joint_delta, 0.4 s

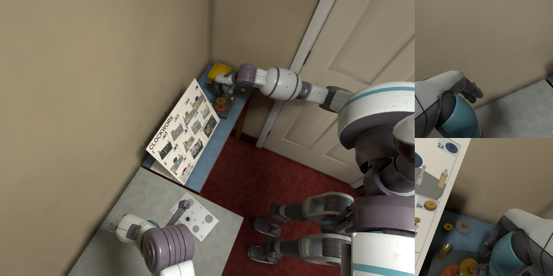R joints 1 45 9 115 21 -76 43, 542 -540 898, 2 -1 -100, 85 -53 2, 6, tips 21 39 153, 24 76 155, 9 54 93. L joints 81 66 -67 128 55 -80 61, 595 248 1149, 0 0 -100, -100 0 0, 119, tips 21 14 152, 30 -130 154, 6 -130 154. Torso joints 554. Base. Camera 403 280 1897, 12 -47 -88, -96 -28 2

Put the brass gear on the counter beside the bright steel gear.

R494487490481484526498500t500500500i500500500m500500500 Lt500500500i500500500m500500500 B500500500
